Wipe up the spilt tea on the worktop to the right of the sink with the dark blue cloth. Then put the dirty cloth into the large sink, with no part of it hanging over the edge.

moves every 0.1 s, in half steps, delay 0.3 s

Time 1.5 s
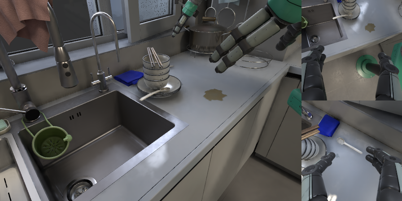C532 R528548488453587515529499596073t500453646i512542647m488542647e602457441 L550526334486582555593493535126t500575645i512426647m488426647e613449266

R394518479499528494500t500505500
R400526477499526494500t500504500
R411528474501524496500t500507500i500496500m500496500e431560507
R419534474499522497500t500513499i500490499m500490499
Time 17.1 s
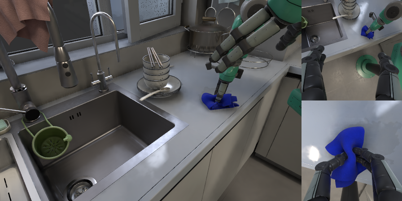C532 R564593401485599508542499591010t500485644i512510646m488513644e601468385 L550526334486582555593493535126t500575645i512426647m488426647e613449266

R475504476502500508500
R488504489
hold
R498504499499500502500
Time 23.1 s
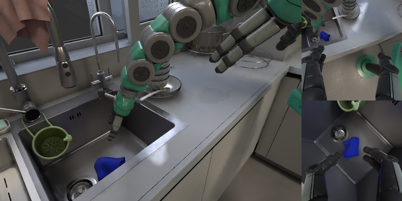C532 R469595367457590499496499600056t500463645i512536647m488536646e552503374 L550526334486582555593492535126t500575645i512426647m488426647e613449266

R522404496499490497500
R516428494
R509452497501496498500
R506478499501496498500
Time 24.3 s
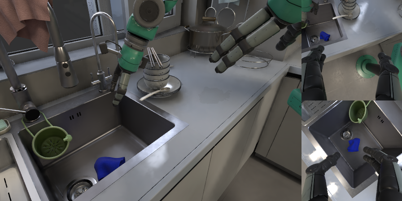C532 R476564365458590493485500599056t500463645i512536647m488536646e564478374 L550526334486582555593493535126t500575645i512426647m488426647e613449266

hold
hold
hold
hold
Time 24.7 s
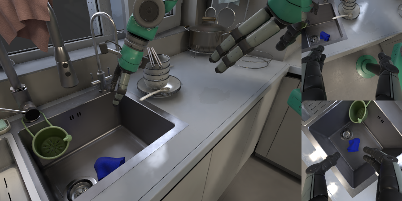C532 R476564365458590493485500599056t500463645i512536647m488536646e564478374 L550526334486582555593493535126t500575645i512426647m488426647e613449266

hold
hold
hold
hold
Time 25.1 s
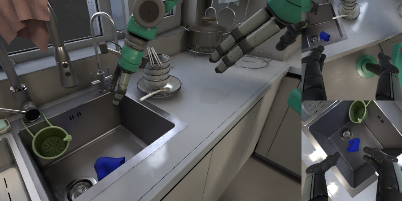C532 R476564365458590493485500599056t500463645i512536647m488536646e564478374 L550526334486582555593492535126t500575645i512426647m488426647e613449266

hold
hold
hold
hold
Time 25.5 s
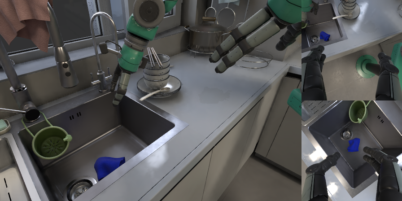C532 R476564365458590493485500599056t500463645i512536647m488536646e564478374 L550526334486582555593493535126t500575645i512426647m488426647e613449266

done
